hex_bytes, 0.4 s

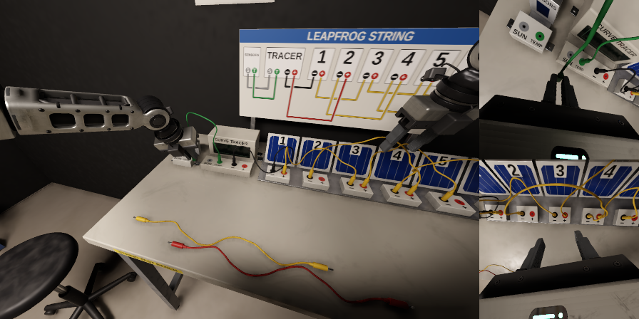R 391 215 343, 0 97 26, 100 0 0, 59. L -162 326 457, 17 88 44, 98 -18 -2, 11. Base. Head 0 37. Camera 434, 0 60 80, 100 0 0

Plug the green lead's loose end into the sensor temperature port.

80080080080080080077BAA45A79B87FFB0FB24F20800800800800800
